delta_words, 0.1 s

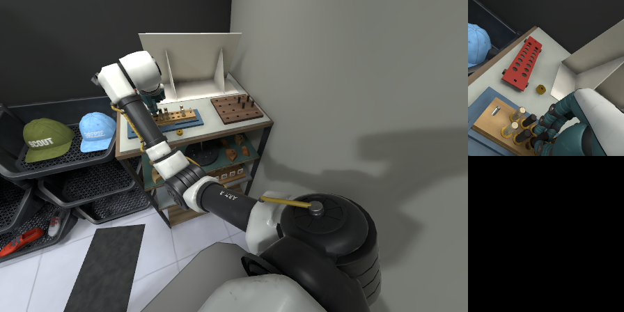R -269 367 509, -4 100 6, -39 -7 92, 4, tips 14 38 124, 24 57 126, 6 56 125, -10 42 60, -21 41 54. Base. Head -46 45. Camera 456, 7 76 64, 100 -9 0

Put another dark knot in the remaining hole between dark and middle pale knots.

R down 4 near 1 tipleft 2 close 4t500505498i499496499m500498499r500500500l500500500 B500500500
